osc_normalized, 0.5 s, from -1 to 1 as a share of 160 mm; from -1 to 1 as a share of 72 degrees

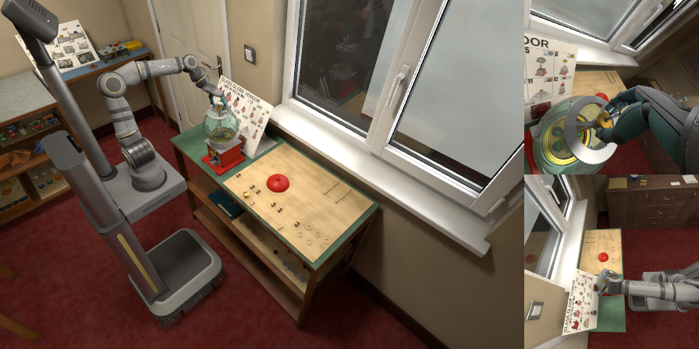R 459 0 1138, 1 0 -100, 40 -92 0, 33, tips 13 17 104, 21 62 105, 5 62 105. Base. Camera -182 -959 1920, 47 49 -74, 73 -69 0

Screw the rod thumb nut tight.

[0.000, -0.005, -0.013, -0.004, 0.008, 0.796, 0.17, 0.000, 0.000, 0.000, 0.000, 0.000, 0.000, 0.000, 0.000, 0.000, 0.000, 0.000, 0.000]
